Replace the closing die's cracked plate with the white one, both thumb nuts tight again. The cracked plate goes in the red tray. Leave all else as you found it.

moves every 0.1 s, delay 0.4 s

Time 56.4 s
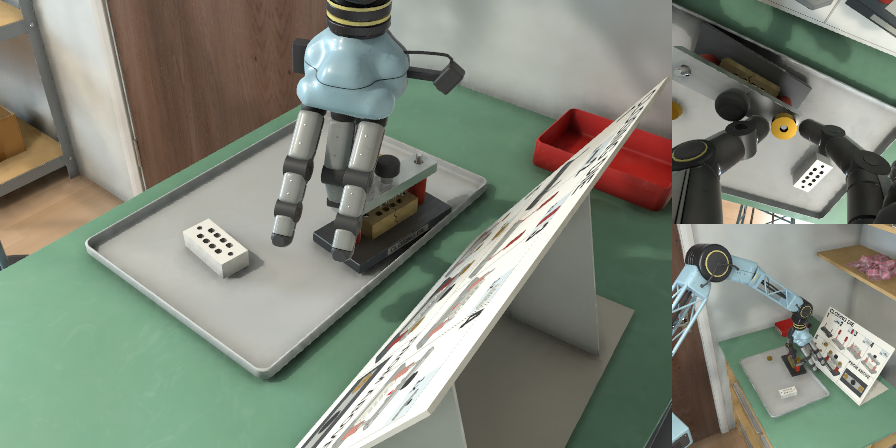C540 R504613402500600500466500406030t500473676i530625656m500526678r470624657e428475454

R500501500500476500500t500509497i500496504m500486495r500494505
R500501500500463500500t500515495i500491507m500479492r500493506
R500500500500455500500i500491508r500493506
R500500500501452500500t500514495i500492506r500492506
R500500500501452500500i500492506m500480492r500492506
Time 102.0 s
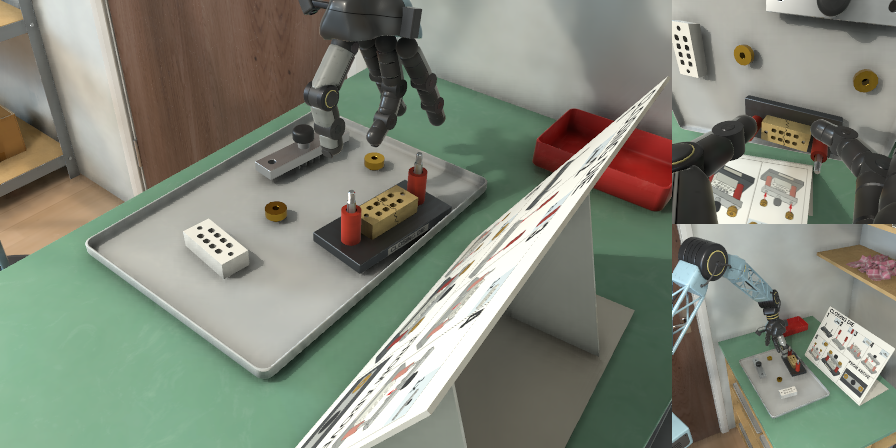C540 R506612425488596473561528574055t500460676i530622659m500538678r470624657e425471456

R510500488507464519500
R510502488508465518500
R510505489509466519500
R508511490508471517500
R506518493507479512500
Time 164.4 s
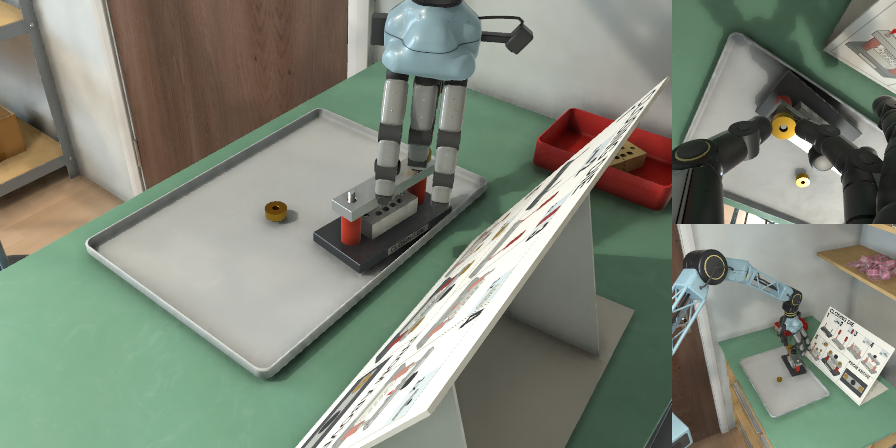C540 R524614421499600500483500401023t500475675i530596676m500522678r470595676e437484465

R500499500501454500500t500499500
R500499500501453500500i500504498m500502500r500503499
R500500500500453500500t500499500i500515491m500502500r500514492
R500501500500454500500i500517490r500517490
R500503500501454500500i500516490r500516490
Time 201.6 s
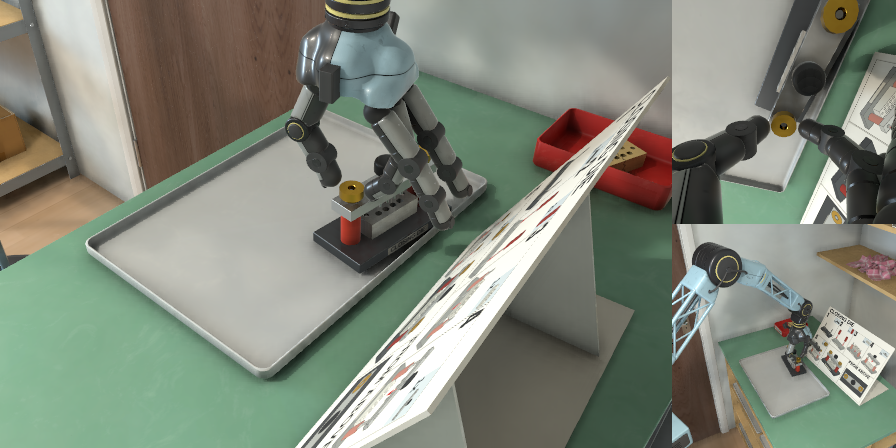C540 R504612403500600500593500463029t500473675i530613666m500525678r470615665e421473442

hold
hold
R499500500t500502500m500497500r500503497
Rt500505500i500501500m500495500
R499500500501501501500m500495500
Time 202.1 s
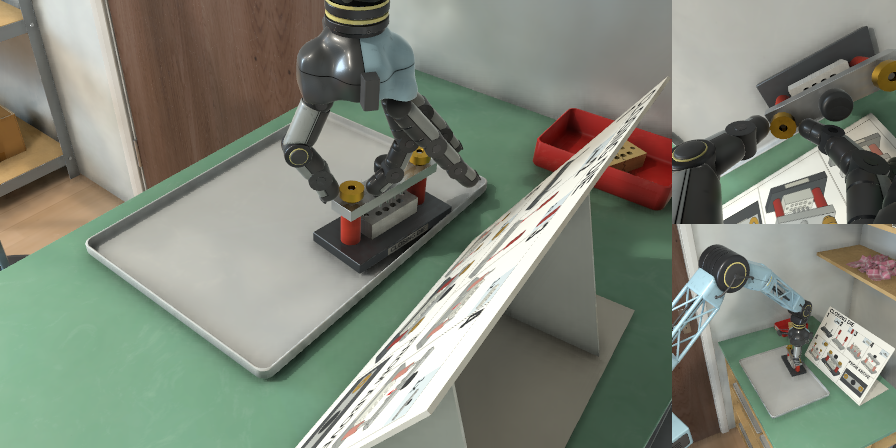C540 R504613402500600500598500519029t500473676i530623658m500526678r470621660e418473434

R500500500501503501500t500499500m500499500
R500501500500514500500t500504499i500497502m500491497r500503498
R500501500499527500500t500509496i500494505m500483493r500499501
R500500501499538500500t500514495i500492506m500477491r500494504
R500500500499545500500i500492506r500492506
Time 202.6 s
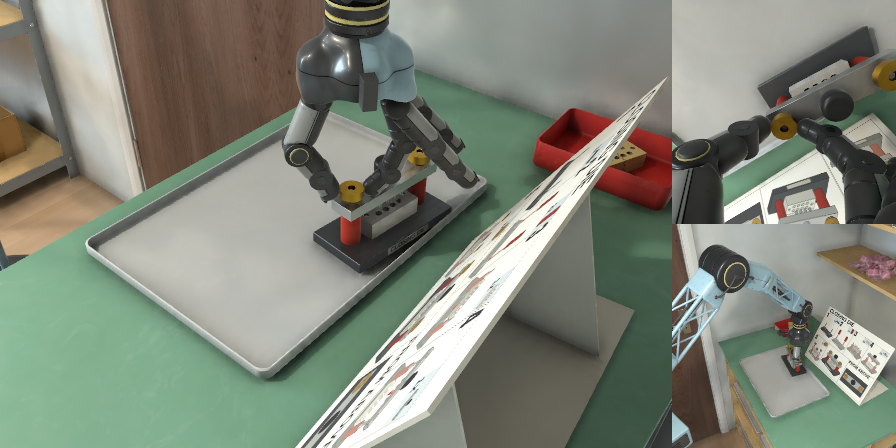C540 R503613403500600500599500517025t500475676i530626656m500523679r470621660e418473434

R499499500500548500500t500513496i500492506r500492506
R499499500500549500500i500492506r500492505
R499499500499549500500i500492505r500492505
R499499500499548500500i500492505r500492505
R499499500499548500500i500492505r500492505
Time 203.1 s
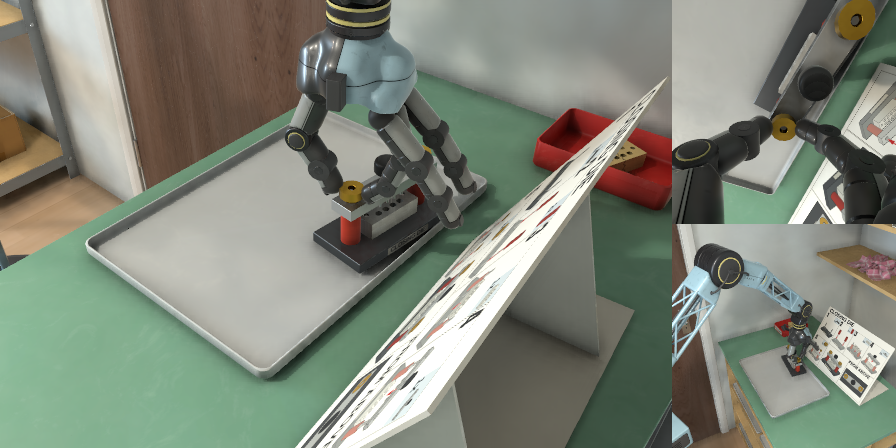C540 R504614403500600500590500456021t500477675i530616663m500521677r470615664e421474441

R499499500499549500500i500492505r500492505
R499499500499549500500i500492505r500492504
R499499500499539500500i500492504r500494503
R499499500500520500500
Rr500496502
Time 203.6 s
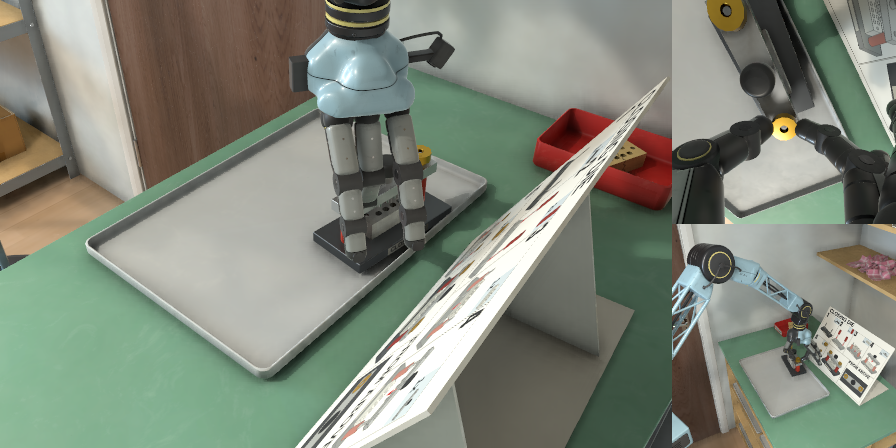C540 R503614403500600500518500402021t500477675i530605671m500521678r470604672e426474451

hold
hold
Rt500507498i500499500m500488496r500500499
R499499501500496500500t500501500i500501500m500499500r500502499
R500496501500485500500t500499500i500501500m500501500r500502499
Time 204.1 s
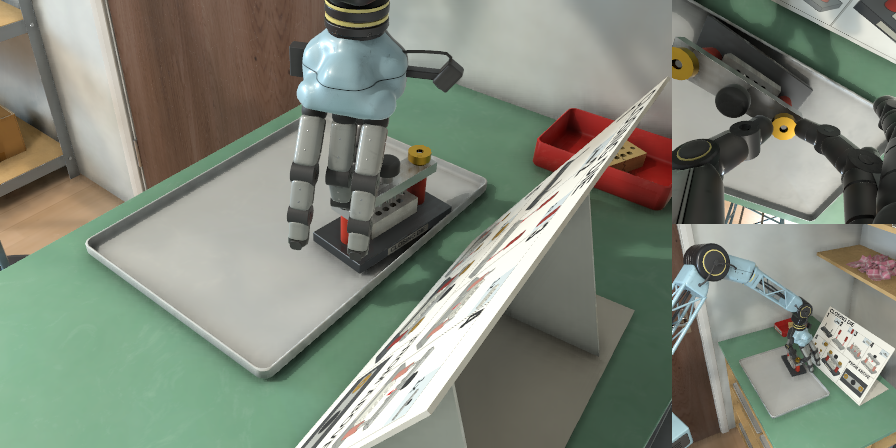C540 R503614402500600500472500404021t500477675i530596676m500521678r470596676e429476458

R500494501500472500500
R499495500500461500500t500499500i500499500m500499499
R500497500501454500500t500499499m500500499
R500499500501451501500t500498500m500501500
R500499499500451500500i500502499m500502500r500502499
R500500500501452500500t500498500i500514492r500514492
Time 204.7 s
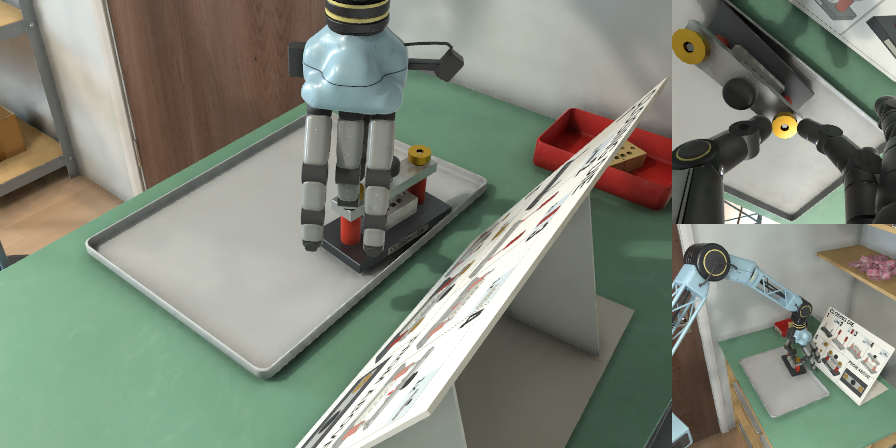C540 R503613403500600500494500400025t500475676i530597676m500524678r470597675e428475455

R500500500501452500500i500517491m500502500r500517490
R500502500501452500500i500516490r500516490
R500503500501451500500t500499500i500515490r500514490
R500504500500451500500i500513490r500511492
R500504499500461500500r500509493
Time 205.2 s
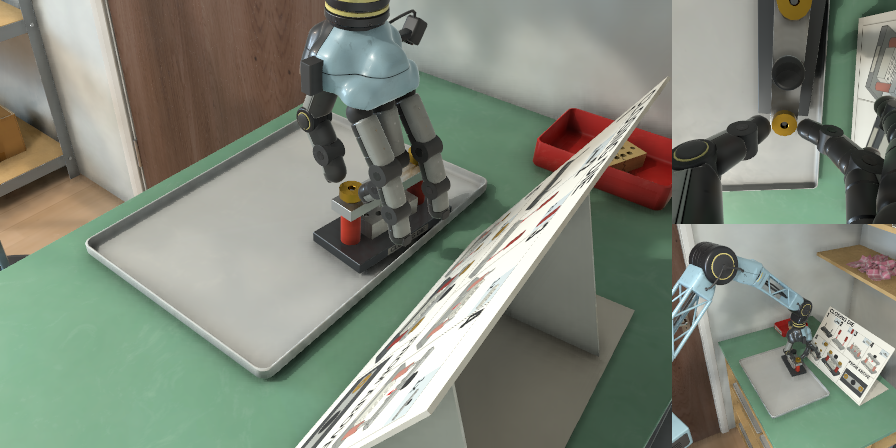C540 R503612403500600500575500433027t500474676i530599674m500524678r470600674e422473445

R499502500501481500500
R500500500501495500500i500502498r500503498
R500500500500500500500
Ri500501499
Rt500502500m500497500
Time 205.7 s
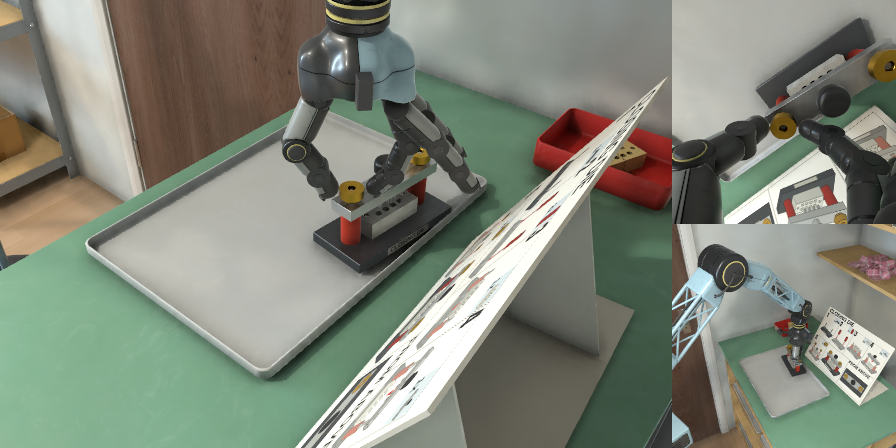C540 R503613402500600500599500514029t500473676i530622659m500526678r470622659e418473435

R500500500500501500500t500504500m500496500
R500500500m500496500
R500500500500501500500t500504500m500496500
R500500500500507500500t500499500m500499500
R500500500500519500500t500504499i500498502m500492498r500501499
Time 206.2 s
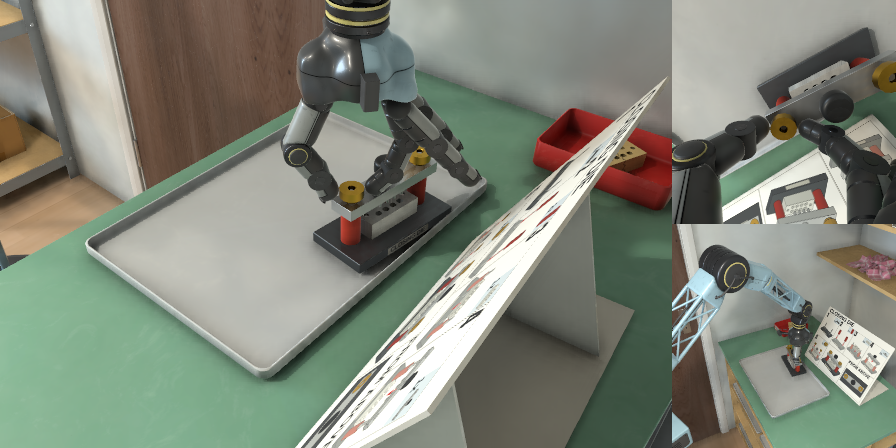C540 R503613403500600500598500519029t500473676i530624657m500525678r470623659e418474434

R500500500500532500500t500510497i500493506m500484494r500497502
R500500500499542500500t500515495m500478491r500493506
R500500500499547500500i500492506r500491507
R500500500499548500500t500514495i500492506m500478492r500493505
R499500500499548500500i500492506r500494504
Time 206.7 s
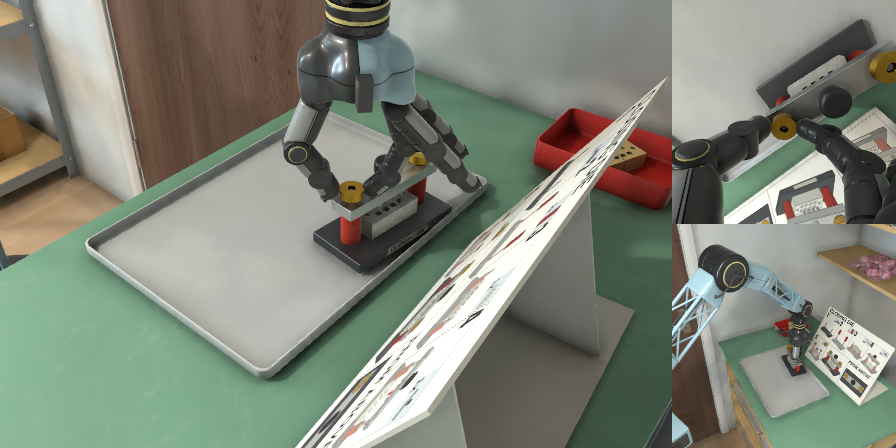C540 R503614403500600500600500505024t500475676i530624657m500522678r470623659e419474435

R499500500499549500500i500492505r500494504
R499500500499549500500i500492505m500478491r500494504
R500500500500548500500i500492505r500494504
R499500500500548500500i500492505
R499499500499547500500i500492504r500498501
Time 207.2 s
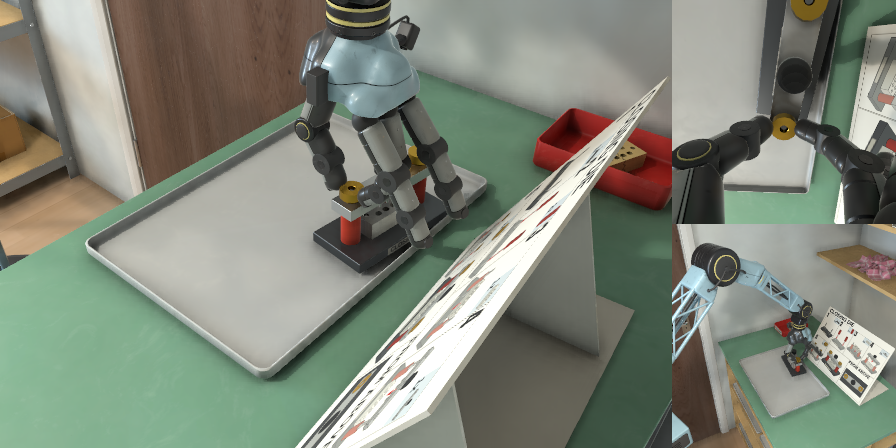C540 R504614403500600500569500427021t500477675i530613666m500521678r470611668e424474446

R500499500499532500500
R499500500499513500500
Ri500496502r500499501
hold
Rt500511496m500481493r500498501
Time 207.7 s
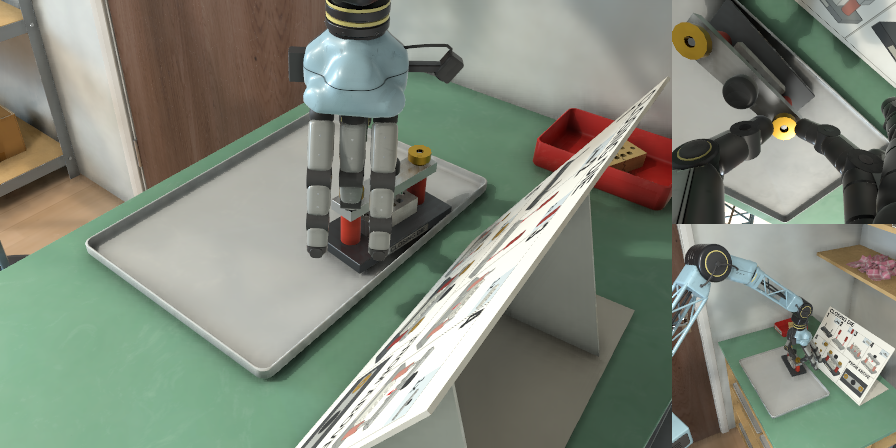C540 R504614402500600500484500401021t500477675i530601674m500521678r470604673e429476456

R499499500t500505498i500501499m500492497r500499500
R499499500500498500500t500499500i500503499m500501500r500501499
R500497500500488500500
R500495501501475500500t500499500
R500495500501463500500t500499500m500501500
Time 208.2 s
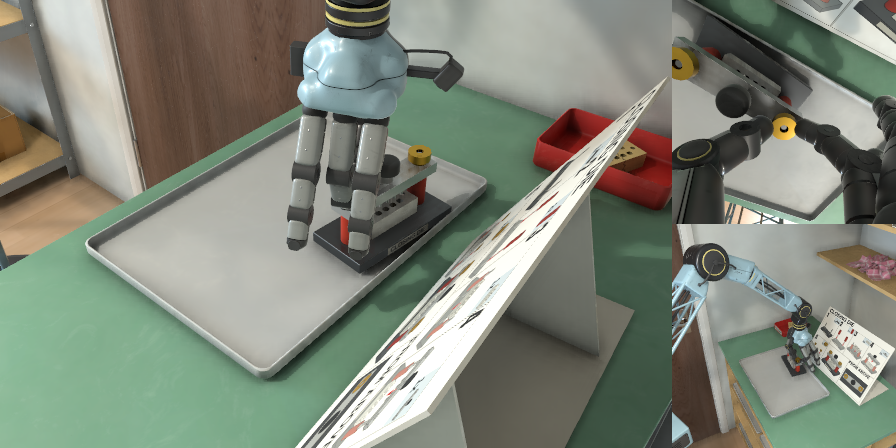C540 R504614402500600500473500404021t500477675i530595676m500521678r470603674e429476458

R500496500500455500500t500497500m500502500
R500498500500452500500t500498500
R500499500501451500500t500498500i500508495r500507495
R500500500501451500500i500514491m500501500r500513491
R500501500501452500500t500499500i500520487r500514490
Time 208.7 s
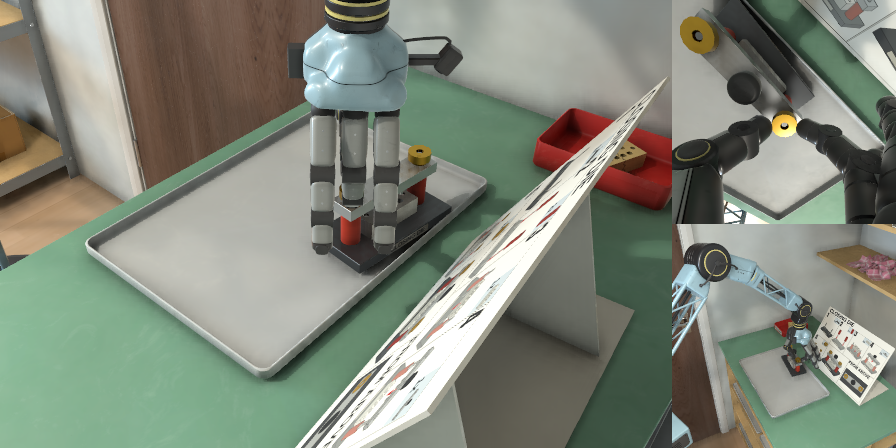C540 R503612403500600500507500400024t500475676i530598675m500523678r470603673e427474454

R500501500501452500500i500516489r500514490
R500502500500452500500i500512491r500510492
R499504500500451500500i500508494
R500504501501457500500r500503497
R500503499501476500500r500502498
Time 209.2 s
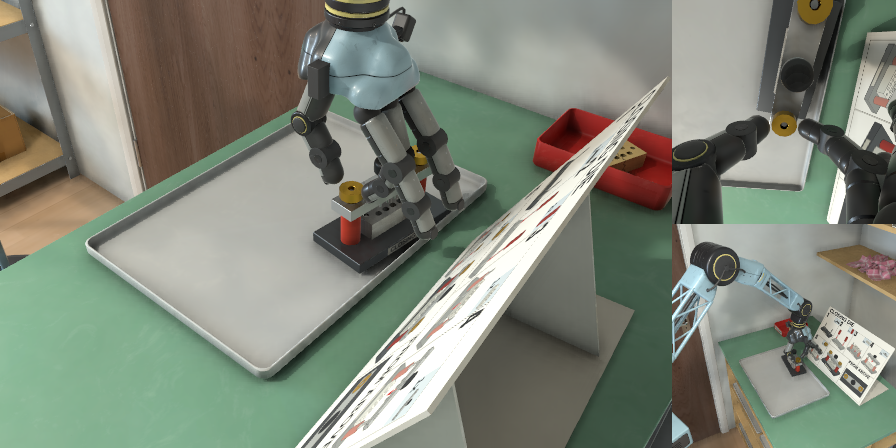C540 R503612403500600500583500445029t500473676i530610668m500525678r470614666e422473443

Ri500501499
hold
hold
Rt500502500m500497500
R499499500500501501500t500505500m500494500
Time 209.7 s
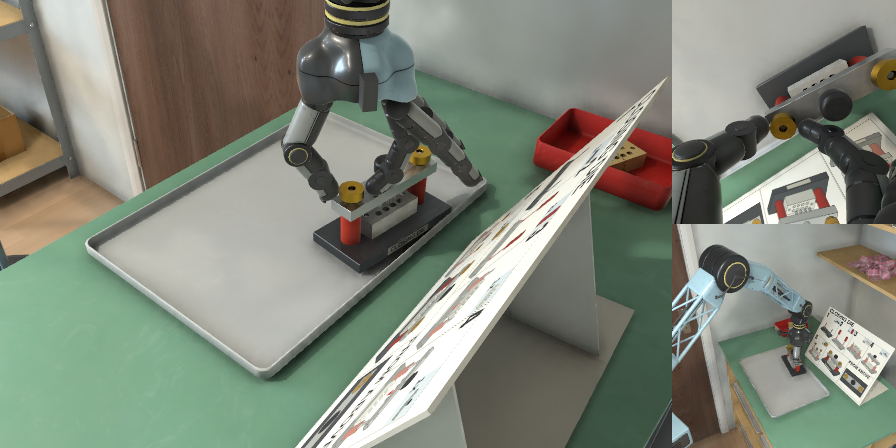C540 R504613402500600500598500519029t500473676i530624657m500525678r470624658e418473434

hold
R500500500500503500500t500505500m500499499
R500501500499514500500t500502499m500494498
R500501500499527500500t500507497i500495504m500485494r500495504
R501501501500538500500t500512495i500493506m500477491r500493506
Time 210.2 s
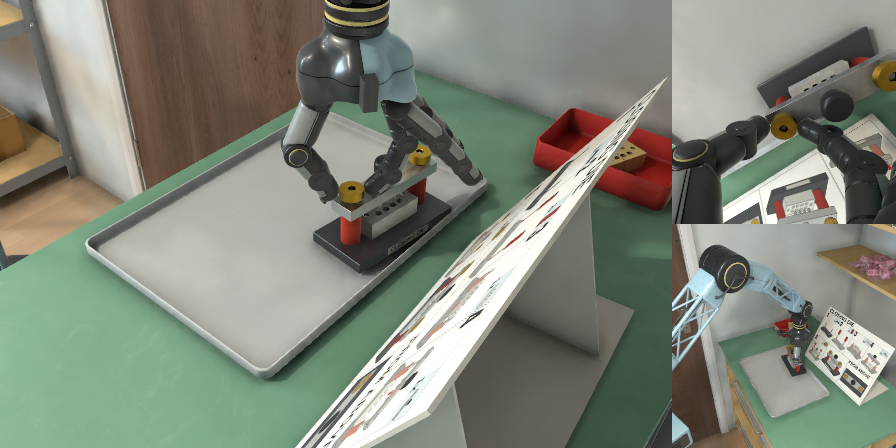C540 R503613403500600500598500518026t500474676i530624657m500524679r470624657e418474434

R500500500500546500500t500513495i500493506m500477491r500493506
R499500500499549500500i500492506r500492506
R499500500499549500500i500492506r500492506
R499499500499548500500i500492506r500492506
R499499500499548500500i500492505r500492505
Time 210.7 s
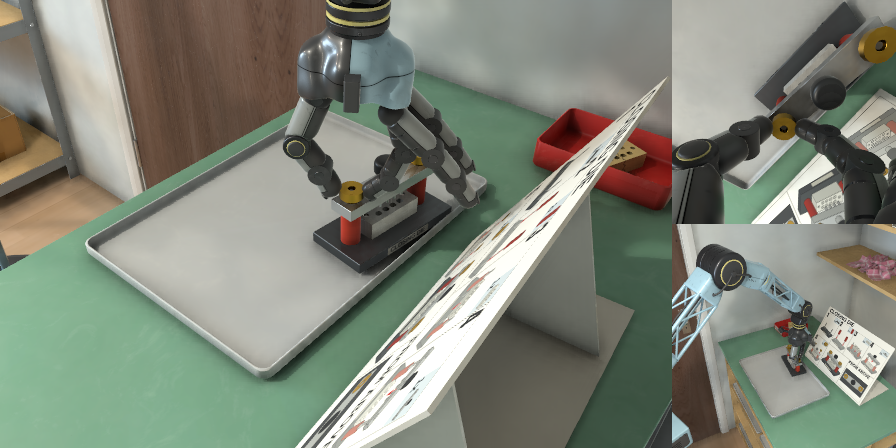C540 R503614403500600500598501481021t500477675i530621660m500521678r470621660e420474438

R499500500499548500500i500492505m500479492r500492505
R499499500499548500500i500492505r500492505
R499499500499549500500i500492505r500492505
R499499501499540500500r500492504
R499499501499520500500i500496502r500496502
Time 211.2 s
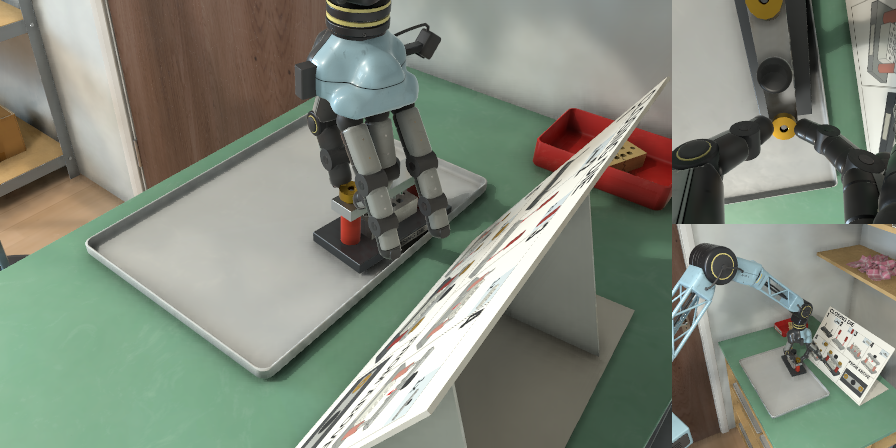C540 R503614402500600500544500410020t500477675i530610669m500521678r470610668e425474449

Rr500497501
Rr500497501
Ri500499500
Rt500507498m500488496r500499500
Rt500501500i500501500m500499500r500502499
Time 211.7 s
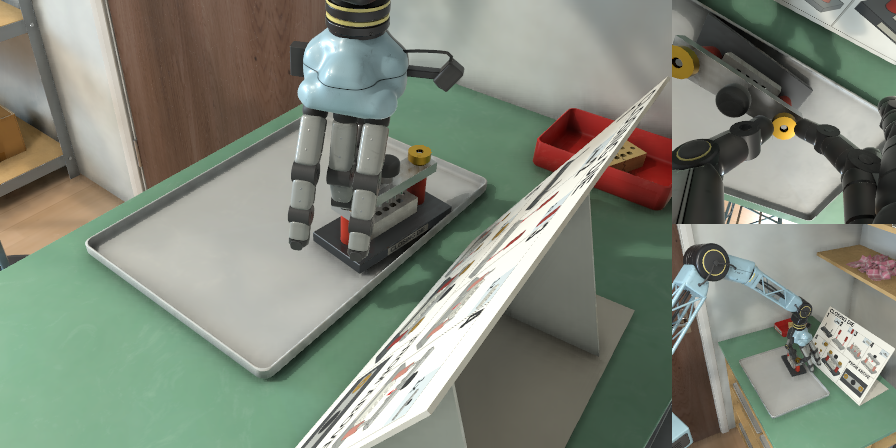C540 R503614402500600500473500404020t500477675i530600675m500521678r470598675e429476458

R499498500501492500500t500499500i500501500m500501500
R499496500501479500500
R500495500500467500500t500499499m500500499
R500495500500458500500t500499499m500500499
R500497500501453500500t500498500m500501500
R500499500501451500500t500499500
R500500500501451500500t500498501i500512493m500502500r500513493
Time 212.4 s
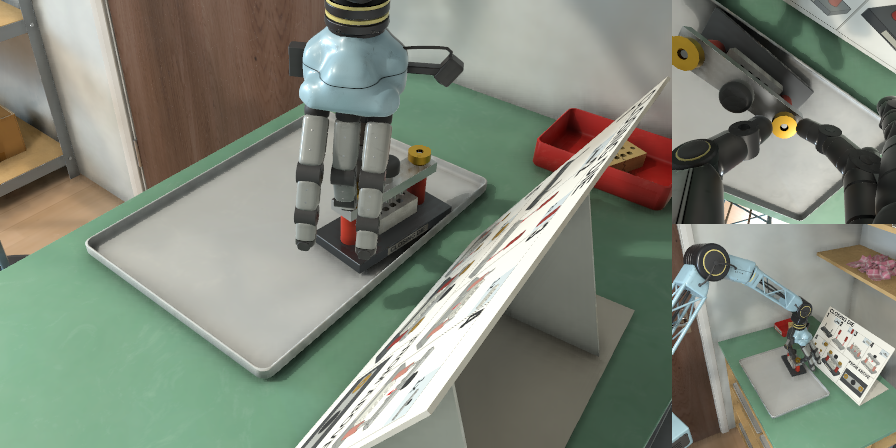C540 R503613403500600500486500401024t500476675i530599675m500523679r470597675e428475456

R500500500500452500500i500519488m500502500r500520488
R500501499500452500500t500498501i500518487r500519488
R500502500501451501500i500514489r500515489
R500503500501451501500i500508493r500510492
R500504500501453500500i500508493
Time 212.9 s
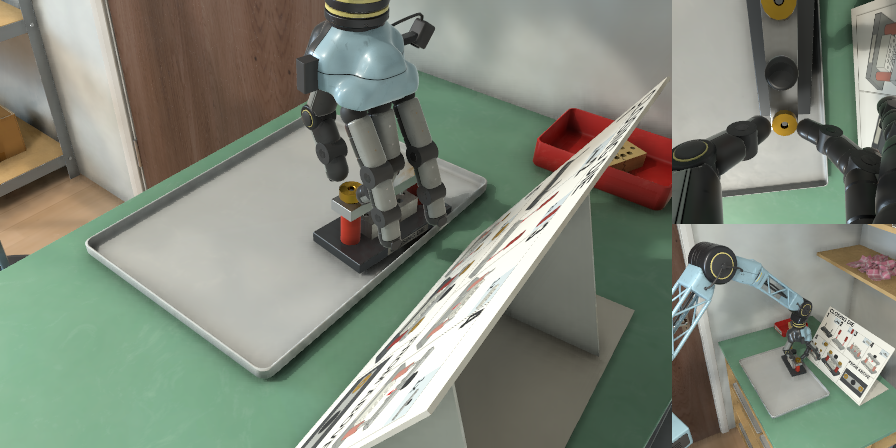C540 R503612403500600500567500426026t500474675i530601674m500524678r470599674e423473446

R499503500501469500500
R500502500500488500500
Ri500505496r500501499
hold
Rt500501500m500499500
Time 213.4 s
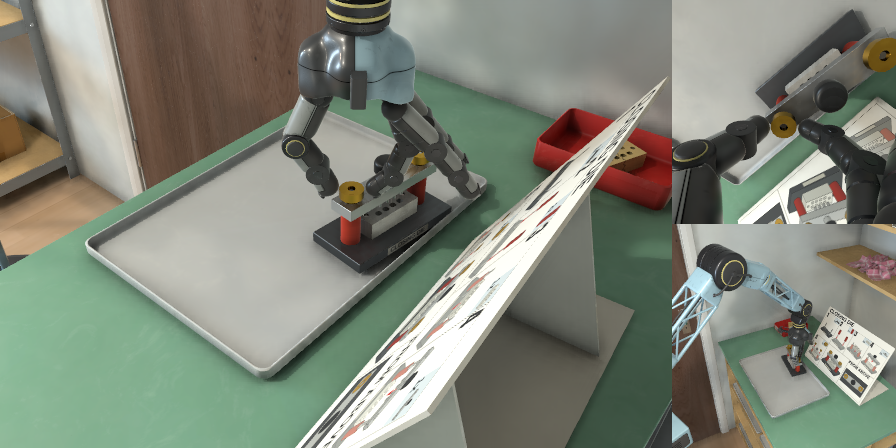C540 R503613403500600500600500508029t500473676i530619662m500525678r470623659e419473435

R499499499t500505500m500496500
R499499500500501500500m500495500
Rt500505500m500495500
R500500500501502500500t500502499m500497499
R500501500500512500500t500507498i500497503m500489496r500496504
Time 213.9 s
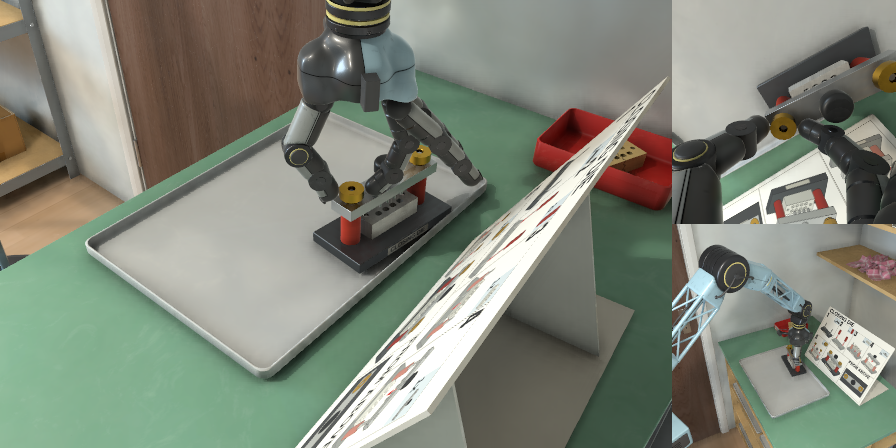C540 R503614403500600500598500519029t500473676i530624658m500525678r470624657e418474434

R500501500500525500500t500512495i500493506m500481492r500493506
R500500500500536500500t500514495i500493506m500478491r500493506
R500500500499544500500t500514495i500492506m500478492r500492506
R500500500499548500500i500492506m500478492r500492506
R500500500499549500500i500492506r500492506
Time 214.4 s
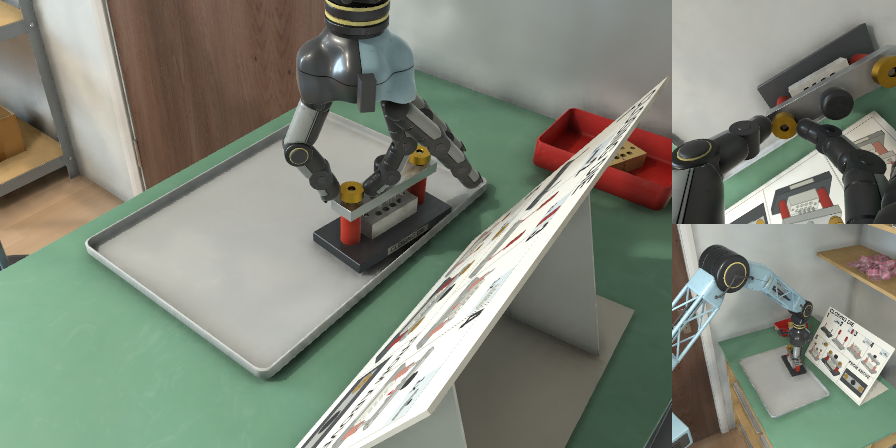C540 R503613402500600500599500510023t500476676i530624657m500523678r470624657e418473435

R500500500499549500500i500492505r500492505
R500500500499548500500i500492505r500492505
R499500500499548500500i500493505r500493505
R499500500499549500500i500492505r500492504
R499500500499549500500i500495503r500495503
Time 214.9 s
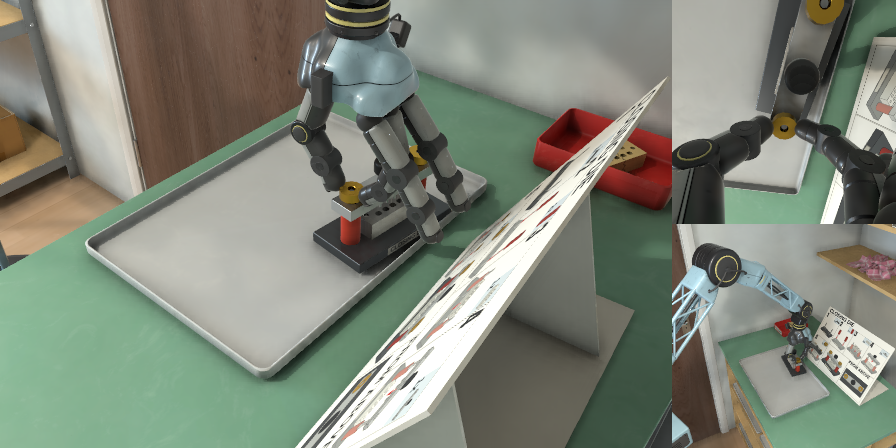C540 R503614402500600500576501435021t500477675i530613667m500521678r470612667e423474444

R499500500499542500500i500501499r500500499
R499500500500524500500i500501499r500498501
Ri500499500
hold
R499500500499499500500t500514495i500497502r500497501
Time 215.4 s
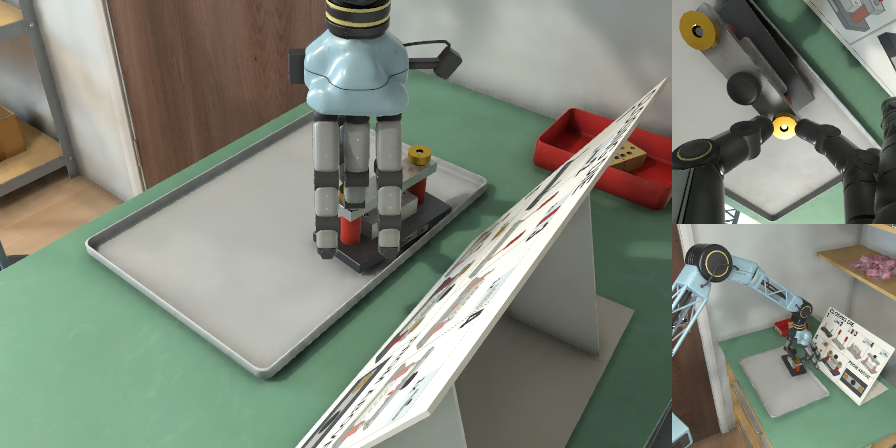C540 R503614403500600500493500400021t500477675i530601674m500521678r470600674e428475455

Ri500496502
hold
Rt500509497i500499500m500486495
R499499500500499500500t500502499i500502499m500497499
R499498500500494500500t500499500i500503499m500501500r500501500
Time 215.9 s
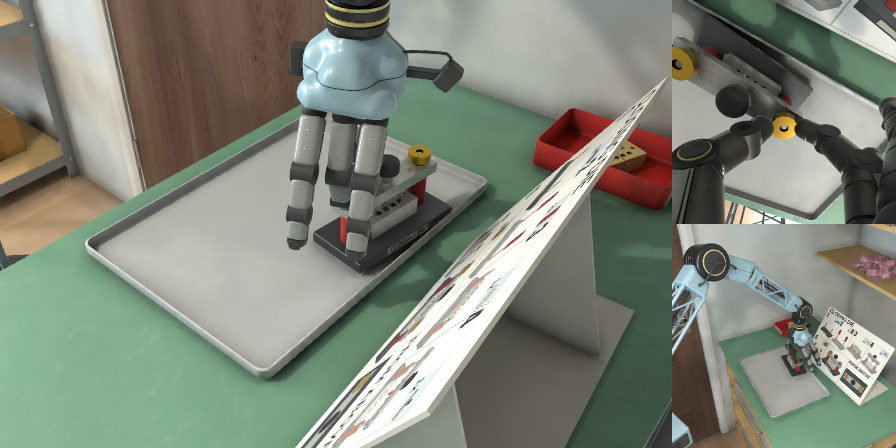C540 R503614402500600500472500404021t500477675i530601674m500521678r470598675e429476458

R500496500500482500500
R500495500500469500500t500499500m500501500
R500496500501459500500t500499500e493495487
R500497500501454500500t500497500i500507496m500502500r500507496e492496484
R500498500500452500500i500512492m500502500r500515491
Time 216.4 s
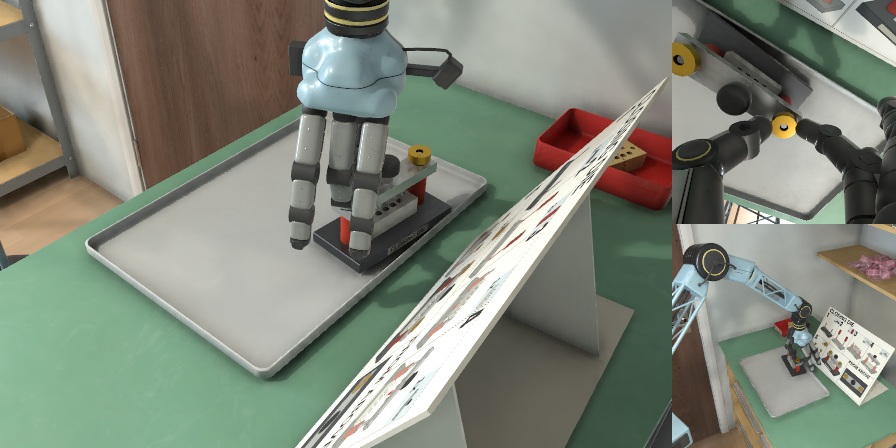C540 R503613402500600500479500402024t500476676i530600674m500523678r470598675e429476458

R500499500500451500500i500513492m500502500r500520487
R500500500501451500500i500512491r500516489
R500502500501452501500t500499500i500512491r500512490
R500502499501452500500i500505495r500508494
R500503500501451500500i500506495
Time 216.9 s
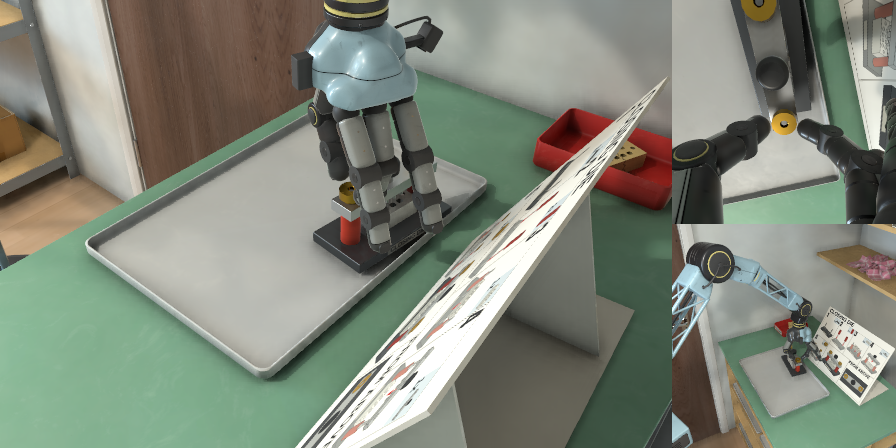C540 R503612403500600500556500417027t500474676i530608670m500524678r470607670e424473450

R500504500500452500500i500506494r500503497
R500503500500465500500r500501499
R500501501501484500500
Ri500502498
hold
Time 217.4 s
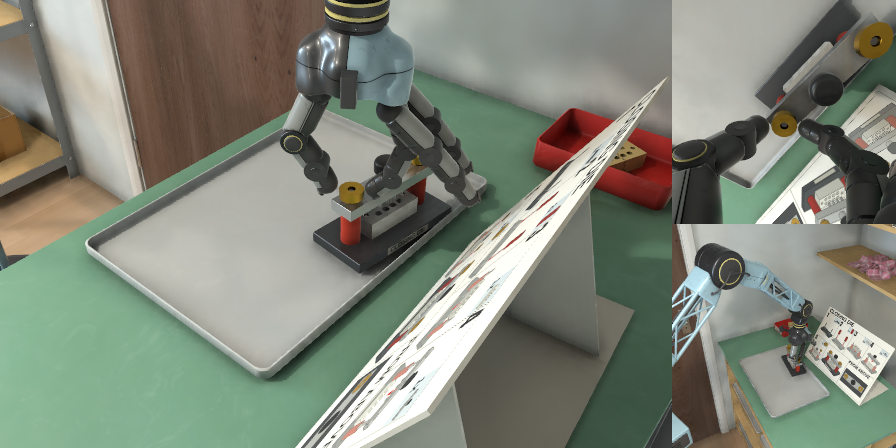C540 R503613402500600500600500495029t500473676i530620661m500525678r470624658e420473439

hold
Rt500503500m500496500
R500501500t500505500m500495500
R500501500499501500500m500495500
Rt500501500m500500499
R500500500500510500500t500504499i500499502m500491497r500498502
